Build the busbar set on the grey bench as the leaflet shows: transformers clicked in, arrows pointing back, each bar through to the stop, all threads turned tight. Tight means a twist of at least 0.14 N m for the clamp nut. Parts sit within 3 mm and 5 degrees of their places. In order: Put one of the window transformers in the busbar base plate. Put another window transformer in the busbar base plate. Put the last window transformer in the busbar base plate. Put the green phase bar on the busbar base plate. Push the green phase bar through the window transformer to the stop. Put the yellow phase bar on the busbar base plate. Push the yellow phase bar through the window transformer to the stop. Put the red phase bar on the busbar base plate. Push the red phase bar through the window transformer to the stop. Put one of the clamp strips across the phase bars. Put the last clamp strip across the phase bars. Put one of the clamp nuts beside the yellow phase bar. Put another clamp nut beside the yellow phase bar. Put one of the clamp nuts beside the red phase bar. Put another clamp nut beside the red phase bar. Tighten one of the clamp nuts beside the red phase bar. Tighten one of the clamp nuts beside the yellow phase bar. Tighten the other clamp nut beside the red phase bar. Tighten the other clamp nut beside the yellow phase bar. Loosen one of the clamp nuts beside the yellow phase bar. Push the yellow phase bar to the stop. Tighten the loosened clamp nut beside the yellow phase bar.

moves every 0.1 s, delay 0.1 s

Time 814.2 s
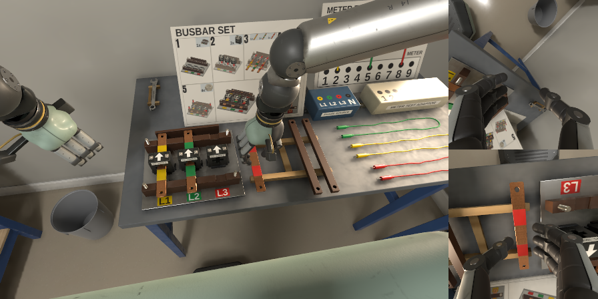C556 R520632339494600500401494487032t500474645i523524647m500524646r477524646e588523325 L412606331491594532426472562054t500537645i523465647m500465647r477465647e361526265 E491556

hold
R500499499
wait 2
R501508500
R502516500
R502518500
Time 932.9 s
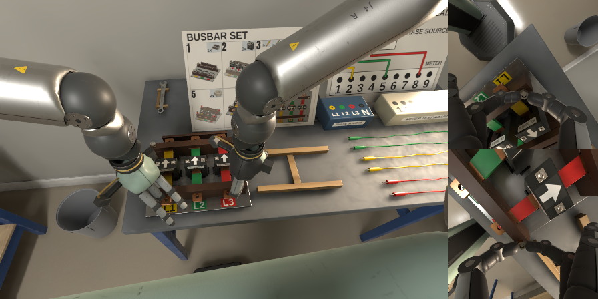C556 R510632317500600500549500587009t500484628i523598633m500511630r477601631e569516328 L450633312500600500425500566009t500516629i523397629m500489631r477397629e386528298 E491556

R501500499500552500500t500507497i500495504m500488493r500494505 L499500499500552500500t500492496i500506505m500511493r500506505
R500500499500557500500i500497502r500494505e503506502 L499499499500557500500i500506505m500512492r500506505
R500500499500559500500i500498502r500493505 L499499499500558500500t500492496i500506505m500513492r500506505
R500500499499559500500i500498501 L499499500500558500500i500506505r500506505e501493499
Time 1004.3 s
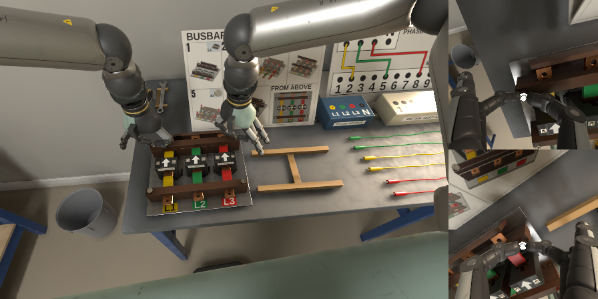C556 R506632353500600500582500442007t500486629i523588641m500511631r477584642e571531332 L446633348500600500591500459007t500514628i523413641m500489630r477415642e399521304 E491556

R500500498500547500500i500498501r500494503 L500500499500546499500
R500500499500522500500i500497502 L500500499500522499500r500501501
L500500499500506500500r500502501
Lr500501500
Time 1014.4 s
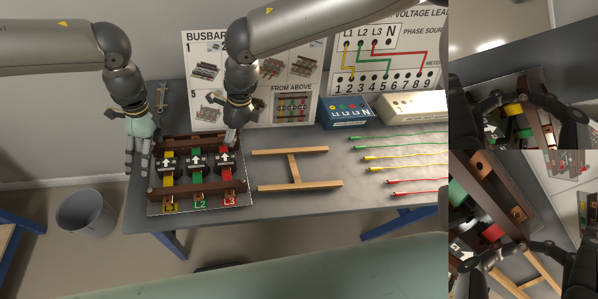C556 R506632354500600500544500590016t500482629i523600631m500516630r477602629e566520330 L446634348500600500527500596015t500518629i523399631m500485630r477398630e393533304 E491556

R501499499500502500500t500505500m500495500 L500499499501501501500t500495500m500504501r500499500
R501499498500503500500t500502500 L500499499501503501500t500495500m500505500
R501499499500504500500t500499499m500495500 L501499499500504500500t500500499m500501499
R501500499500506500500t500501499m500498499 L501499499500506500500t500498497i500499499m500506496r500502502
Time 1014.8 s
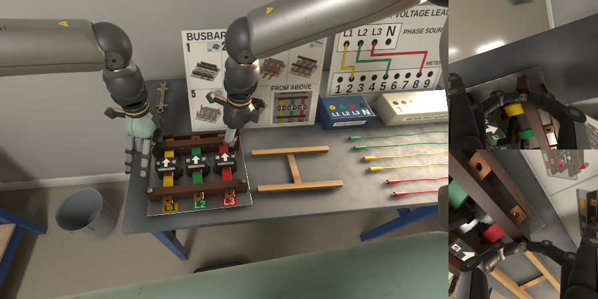C556 R506632353500600500547500588010t500484630i523600631m500512631r477602629e566520330 L446634348500600500529500596010t500515630i523400632m500487631r477398629e393532304 E491556

R500500499500509500500t500505497i500500499m500494496r500497503 L500500499500509500500t500495496i500502501m500511494r500504503
R500499499500515500500t500508496i500497503m500490494r500495504 L500499499500515500500t500492495i500505504m500513492r500507505
R501499499500524500500t500508495i500494505m500489493r500494505 L500499499500524500500t500493496i500506504m500512493r500506505
R501499499500537500500t500508496i500494504m500488493r500494505 L500499499500536500500t500492496i500504503m500512493r500506505
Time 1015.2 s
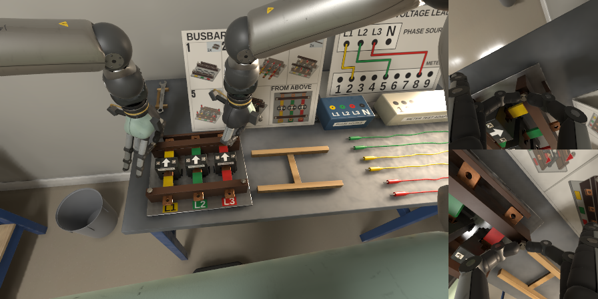C556 R506632353500600500567500574008t500485628i523597635m500511630r477598633e567522330 L446634347500600500552500586008t500514628i523408638m500489630r477404635e394531304 E491556

R501499498500549500500i500494504r500494505 L500498499500549499500i500502502r500507505e505489500
R500499498500556500500t500508496i500495503r500493505 L500499499500557499500
R500500498500558500500i500493504m500487493r500493504 L500499499500558500500
R500500498499559500500t500508496i500493504r500493504 L500499499500558500500i500501500r500504503
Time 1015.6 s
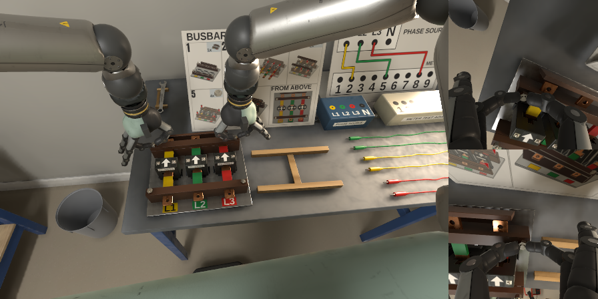C556 R506632353500600500599500515008t500486629i523590639m500511630r477591638e569526331 L446634348500600500594500534007t500514628i523411640m500489630r477411640e395528304 E491556

R500500498499559500500i500493504r500493504e501511503 L500499499500559500500i500502501r500505503e510487501
R500500498499558499500i500494503m500487492r500493504 L500499499500559499500i500504502r500503502
R500500498500559499500i500495502r500493504 L500499499500559499500i500505503r500500499
R500500498500547500500 L500499500500546500500i500505503r500500499
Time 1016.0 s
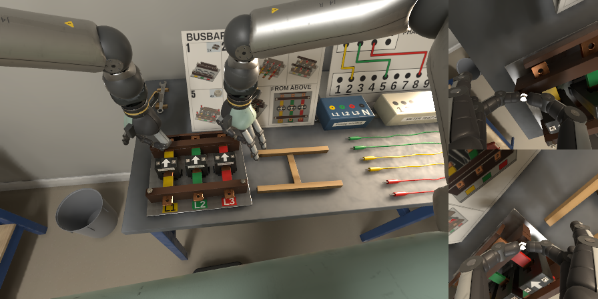C556 R506633353500600500575499434008t500486629i523582643m500511630r477583643e571531332 L446634348500600500586500449007t500514628i523413641m500489630r477415642e398522304 E491556

R500500499500523500500i500497501r500496502 L500499499500523500500i500504502r500501501
Lr500505503
R500500499500500500500 Li500502501r500504502
Li500502501r500499499
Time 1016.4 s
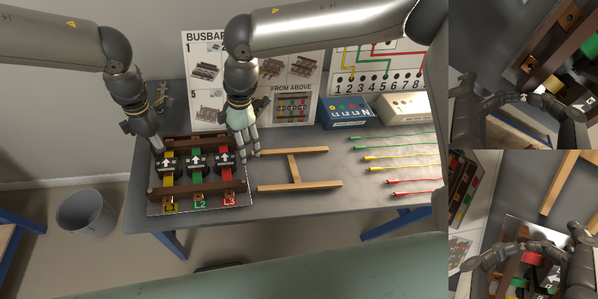C556 R506633353500600500551500414007t500486629i523578645m500511630r477578645e572534332 L446634348500600500566499425007t500514628i523418644m500489630r477418644e400520304 E491556

R500500499500498500500t500504498m500493496 L500499499501498500500t500496498i500501500m500506497r500497498
R500500499500495500500t500499500m500499500 L500499499501495500500t500501500i500499500m500501500r500498499
R500500499500485500500m500501500 L500499499500485500500m500499500
R500500499500470500500t500499500 L500499499500470500500t500501500
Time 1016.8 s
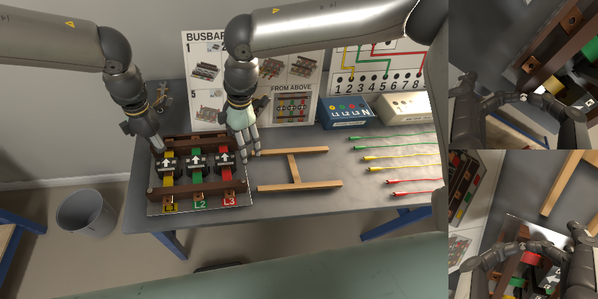C556 R506633353500600500556500417008t500485629i523578645m500511631r477578645e572534332 L446634348500600500571500429009t500515628i523418644m500488631r477416642e400520304 E491556

R500500499501457500500t500499500m500501500e495490499 L500499499500457500500t500501500m500499500e497509501
R500499499501447501500t500498500m500501500 L499500499500448500500t500501500
R501499500501442500500t500497500m500502500 L500499499500443501500t500502500m500498500
R501500500500441500500t500497500m500502499 L500499498500441501500m500498499
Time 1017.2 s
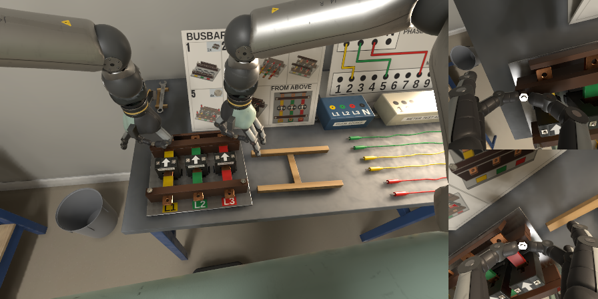C556 R506632353500600500598500482013t500483629i523578645m500514631r477578645e570529332 L446633348500600500600500500013t500517628i523418644m500486631r477416643e397525304 E491556

R500499500500442500500e492487498 L500500499500441500500
R500499500501441500500t500500501i500510495r500510495 L500500499500441500500i500493495m500499500r500493496
R500499499501441500500t500501500i500517491m500501500r500514492 L501499498500441501500i500491494r500488492
R500499499500440500500i500514492r500514492 L501499498500440501500i500485490r500489492e498511502
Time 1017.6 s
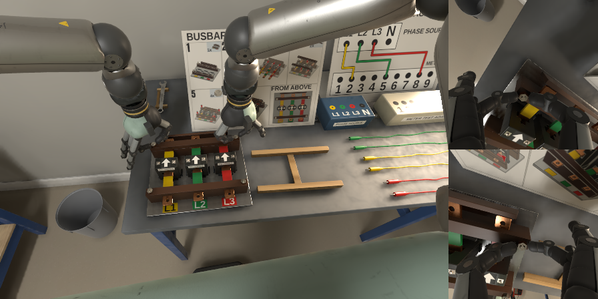C556 R507633353500600500584500555016t500482629i523583642m500515630r477583643e568525331 L446634348500600500572500570015t500517628i523415642m500485630r477412641e394530304 E491556

R500499499500454500500t500501500i500513491r500513491 L501499499500454500500i500487491r500491493
R500499500500478501500i500509493r500510492 L500499499500478500500i500490492r500492493
Ri500507494r500505496 Lr500494495
R501499499r500504497 Li500497497
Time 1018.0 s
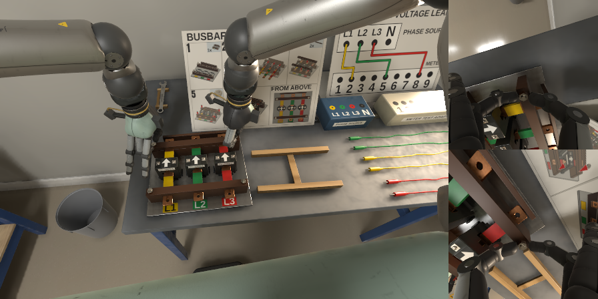C556 R506633354500600500544500590015t500482629i523599632m500516630r477597634e566521330 L446634347500600500526500597015t500517628i523401632m500485630r477401632e393533304 E491556

Ri500502498 L501499499i500496496r500498498
Rr500504496 Li500496496
Rt500502500i500501499m500499501 Lt500498500m500501500
R500499499500501500500t500505500m500496501 Lt500495500m500505500
R500499499500502500500m500495500 L500499499500502500500
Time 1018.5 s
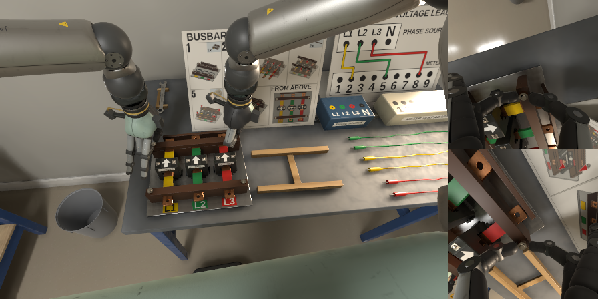C556 R506633353500600500544500590015t500483629i523602630m500515630r477599632e566521330 L446634347500600500527500596015t500517628i523401632m500485630r477398629e393533304 E491556

R501500499500503500500t500499500m500495500 L500499499500504500500m500505500
R501500499501504500500t500499499m500499499 L501500499500505500500t500500499i500496497m500502498r500500501
R501500499500508500500t500503498i500499501m500495497r500503497 L501500499500507500500t500497498i500499499m500507496r500502502
R500500499500512500500t500507496i500496504m500491494r500499500 L500500499501511500500t500494496i500503502m500511493r500506505
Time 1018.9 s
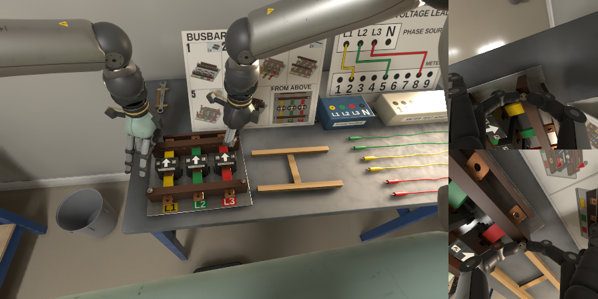C556 R506633353500600500548500588011t500484629i523602629m500512631r477599633e567521330 L446634348500600500531500595009t500515629i523401632m500488631r477397629e393533304 E491556

R500499499500520500500t500509495i500494505m500488493r500497503 L500499499501520500500t500493496i500506505m500512493r500506505
R500499499500530500500t500508496i500494505r500496503 L500499499500530500500t500493496i500506505r500506505
R500499499500543500500i500494505r500496503e501508502 L500499499500543500500t500492496i500506505m500512493r500506505e506490501
R501499499500553500500i500494505m500488493r500496503 L500499500500553500500i500506504r500507505
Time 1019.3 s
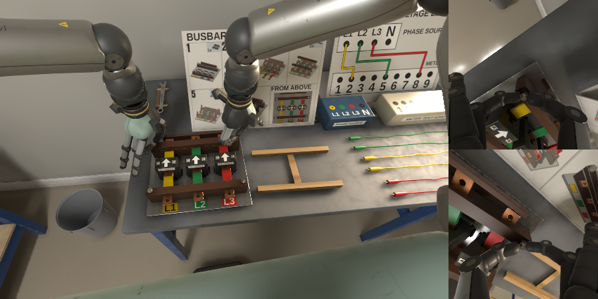C556 R506633353500600500578500563008t500486628i523596634m500511630r477594637e568524331 L446634348500600500564500577008t500514628i523405636m500489630r477404635e394530304 E491556

R500499499499557500500i500493505r500495503 L500499500500557500500r500507504
R500499498499559500500t500508496m500487493r500497502 L500500500500559499500i500503502r500507504
R500499498500559500500 L500500499500559499500i500505503r500507504e508487500
R500499498500559499500i500496502r500497502 L500500499500559500500r500507504
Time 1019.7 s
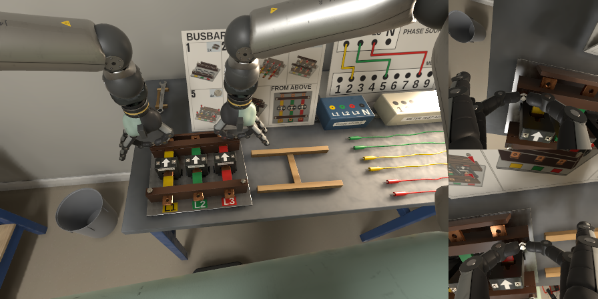C556 R506633353500600500600500494008t500486629i523590639m500511630r477589640e570528332 L446634348500600500599500513007t500514628i523410639m500488630r477412640e396526304 E491556

R500499498499559500500e501510502 L500500499500559500500m500512494r500507504
R500500499499555500500i500495503r500498501 L500500499500555499500i500503501r500506503
R500500499500535500500i500495503 L500500499500535499500
R500500499500513500500 L500500499500512500500i500503501
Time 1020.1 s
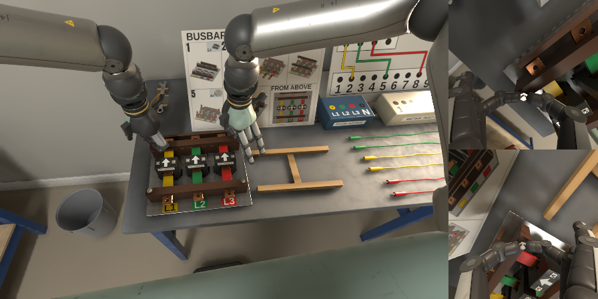C556 R506632353500600500560500420007t500486629i523585642m500511631r477586642e572533332 L446634348500600500574500433007t500514628i523416642m500489630r477420644e399520304 E491556

Ri500498501r500498501 Li500504502
Li500505502r500501500
R500500499500499500500t500506497m500490495 Lt500494497i500503501m500509495
R500500499500496500500t500502499m500496498r500501500 L500500499500497500500t500498499i500499499m500503499
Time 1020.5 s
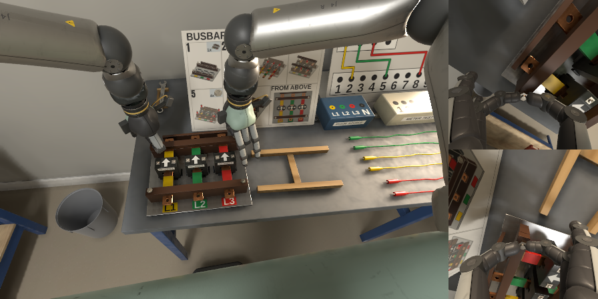C556 R506632353500600500550500413007t500486629i523582644m500511631r477585642e572534332 L446634348500600500566500425007t500514628i523420644m500489630r477422645e400520304 E491556

R500500499500491500500t500499500m500501500 L500500499500491500500t500501500i500496498m500500501r500499500
R500500499500478500500r500501499 L500500499500477500500i500497499m500499500
R500500499501463500500t500499500m500501500 L500500499500463500500t500501500
R500499499501451500500t500498500m500501500r500503498 L500500499500451501500t500501500m500499499
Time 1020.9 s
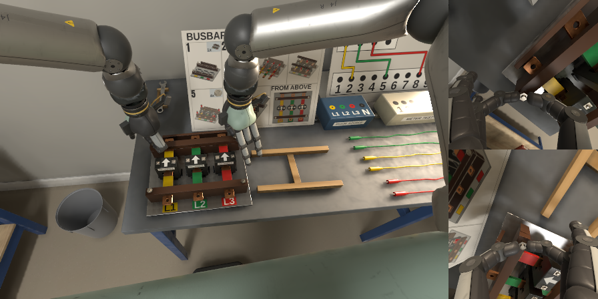C556 R506633353500600499564500423010t500485629i523582644m500512631r477586642e572533332 L446634348500600500578500437009t500515628i523418643m500488631r477421645e399521304 E491556

R501499499501445500500t500497500m500502500r500503498e494487498 L499499499500445501500t500503500m500498500
R501499500500442500500t500497500m500502499r500505497 L500499499500442500500m500498500
R500499500500441500500t500497500m500502499 L500499498500441500500e495511501
R500499500501441500500t500499500i500502499m500501500 L500499498500441501500
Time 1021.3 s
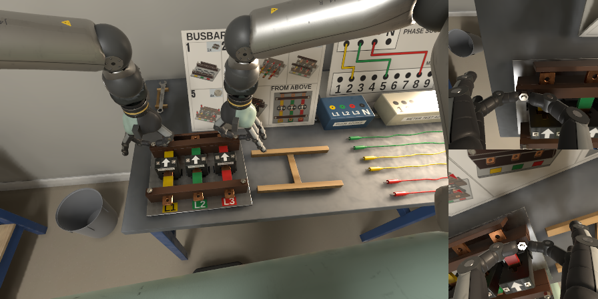C556 R507632353500600500600500491014t500483629i523582644m500514631r477585643e570528331 L446634348500600500599500511014t500517628i523418643m500485630r477421645e396526304 E491556

R500499499501440500500t500501500i500511493m500501500r500504497 L501499499500441501500i500491495r500489494
R500500499500440500500i500515490r500509493 L501499499500440501500i500486492r500486492
R500499500500445501500i500515489 L500499499500445501500i500487491r500486492
R500499499500465501500i500511492 L500499499500466500500t500500501i500490492r500487491
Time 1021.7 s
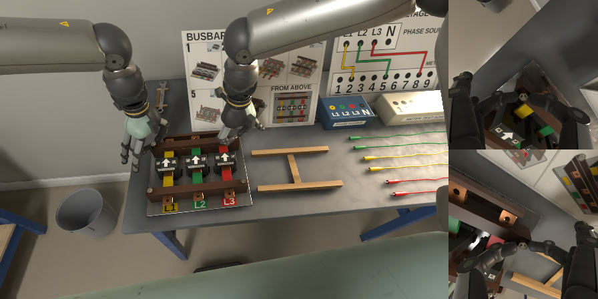C556 R506633353501600500569500572016t500482628i523590639m500516630r477588641e567523330 L446634348500600500554500584015t500518628i523410639m500485630r477413641e394532304 E491556

R501499499i500507495r500514489 L501499499501488500500i500492493r500490492
hold
Ri500501499r500510492 Li500496497
Rr500504496 Lr500496496
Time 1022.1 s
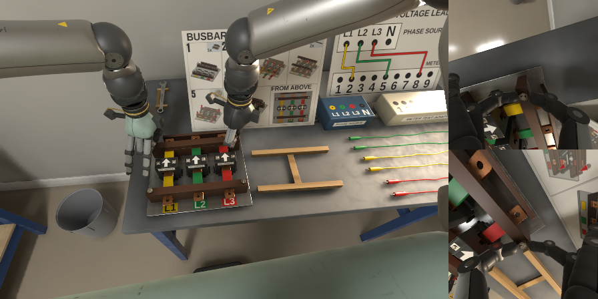C556 R507633353500600500544500590015t500483628i523601630m500516630r477599633e567521330 L446634348500600500526500597015t500518629i523400631m500485630r477401633e393534304 E491556

Ri500502498
Rt500503500m500497500 Lt500496500m500503500
R500499499500501500500t500505500m500495500 L500500499500501500500t500495500m500505500
R500499499500503500500 L500500499500503500500t500495500
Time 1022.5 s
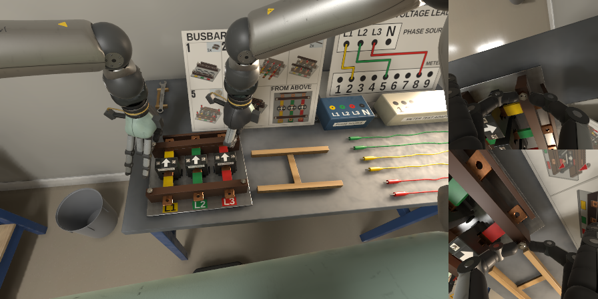C556 R507633353500600500545500589013t500484629i523601631m500514630r477602629e567521330 L446634348500600500526500596013t500516629i523397629m500486630r477402633e393534304 E491556

R500499499501504500500t500499500m500495500 L500499499500504500500t500501500m500501500
R500500500501506500500t500500499i500502498m500498499 L500499499500506500500t500498498i500501501m500505497r500497497
R500500499500509500500t500504498i500499500m500493496r500497503 L500500499500509500500t500495496i500504504m500510494r500500499
R500499499499515500500t500508496i500497503m500490493r500494505 L500500499500515500500t500492495i500507506m500513492r500503503e504495501
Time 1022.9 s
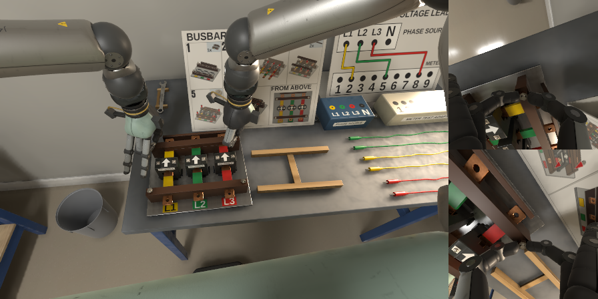C556 R506633354500600501550500587010t500484629i523600631m500512631r477602629e567522330 L446634348500600500532500595010t500515629i523397629m500487631r477402633e393533304 E491556

R500499499500524500500t500508496i500494504m500489493r500494505e499504501 L501499499500524500500i500507506m500512493r500505503
R501499499500537500500t500508496i500494504m500488493r500494505 L501499499500537500500i500506505r500504503
R501499499500549500500i500493505r500494505 L500499499500549500500i500507505r500505504
R500500498499556500500i500493504m500487493r500493505 L500500500500556500500t500492496i500506504m500512494r500507504
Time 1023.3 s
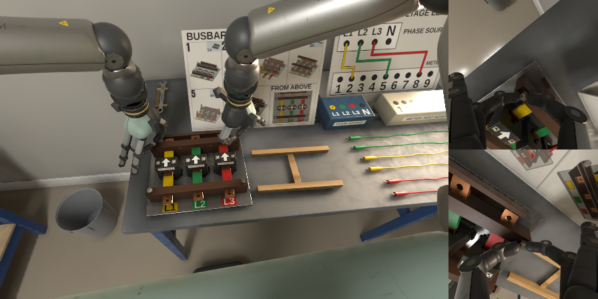C556 R507632353500600500578500563008t500486629i523593637m500511630r477596634e568523330 L446634348500600500564500577008t500514628i523405635m500488630r477408637e394530304 E491556

R500500498499559500500i500493504r500493504 L500500500500559500500r500503502e508487501
R500500498499559500500i500494504r500493504 L500500499500559499500i500504503
R500500498500559499500i500493504r500493504e501512503 L500500499500559499500i500505503
R500500498500559499500i500495503r500493504 L500500499500559500500
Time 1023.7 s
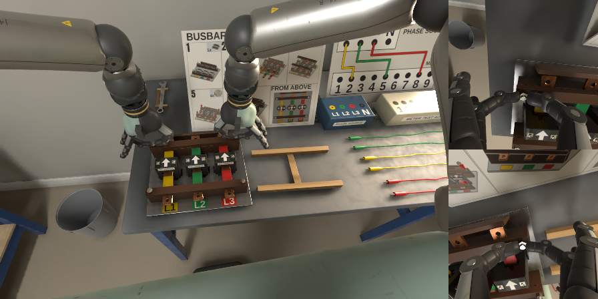C556 R506633353500600500598500482007t500486629i523586641m500511630r477588640e571529332 L446634348500600500600500502008t500514629i523411640m500488630r477414642e397525304 E491556

R499500498499558500500i500498501r500493504 L500500499500559500500i500501500m500513493
R500500499499546500500i500499500 L500500499500546500500i500501500
R500500499500523500500 L500500499500523500500i500503501
Li500504502
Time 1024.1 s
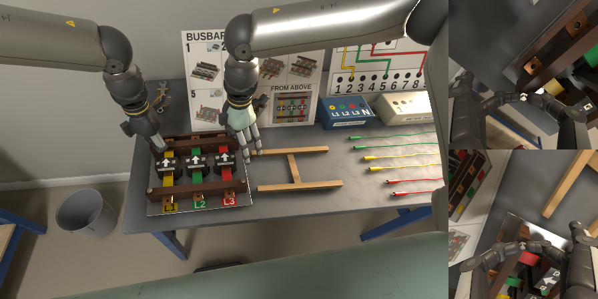C556 R506633353500600499555500417007t500486629i523581644m500511630r477580644e572534332 L446634348500600500570500429008t500514629i523415642m500488630r477414642e400520304 E491556

Ri500497501r500499500 Li500505502
R500500499500500500500
Li500504502
hold
R500500499500498500500t500504498m500493497 L500500499500498500500t500496498i500501500m500507497r500499499
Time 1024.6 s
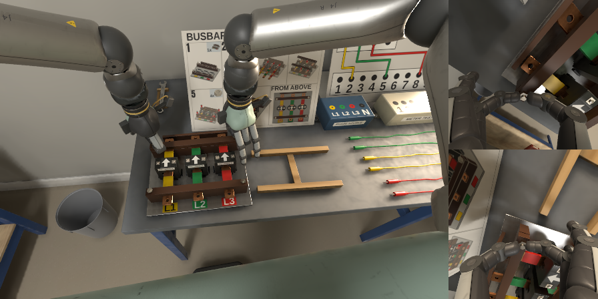C556 R506633353500600500550500414007t500486629i523578645m500511630r477578645e572535333 L446634348500600500566500425008t500514629i523422645m500488630r477413642e400520304 E491556

R500500499500495500500t500500501i500501500m500499500 L499500499500495500500t500499500i500499499m500501500r500499500
R500500499500485500500t500499500m500501500e495496500 L499500499500485500500t500501500m500499500
R500500499500470500500 L500500499500470500500r500499499e498506501
R500500499501456500500t500498500m500501500 L500500499500457500500t500501500m500499500
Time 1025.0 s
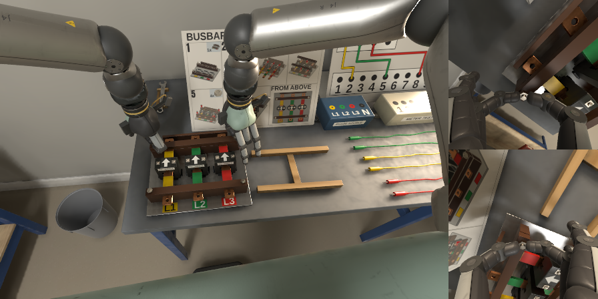C556 R506633353500600500559500419008t500485629i523579645m500512631r477579645e572534333 L445634348500600500574500433009t500515629i523422644m500488630r477414642e399521304 E491556

R500500499501447500500m500501500 L500499499500447500500t500502500i500498499m500498500r500498499
R501499500500443500500t500497500m500503500e494486498 L500499499501443500500t500503500m500497500
R500499500500441500500t500497500 L500499499500442501500r500499500
R500499500501440500500 L500499499500441501500i500499500m500499500
